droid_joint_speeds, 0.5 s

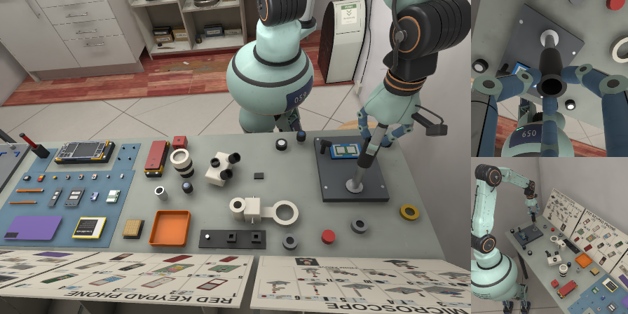R joints 24 21 103 2 51 111, 437 -195 1039, -1 -1 -100, -72 -70 1, 27, tips 0 -19 146, 20 11 146, -20 12 146. Torso joints 311. Base. Camera 549 -637 1514, -52 34 -79, 67 73 -13

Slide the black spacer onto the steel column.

[-0.01, 0.25, 0.10, 0.01, -0.35, 0.00, 0.91, 0.000, 0.000, 0.000, 0.000, 0.000, 0.000, 0.000, 0.000, 0.000, 0.000, 0.000, 0.000, 0.000]
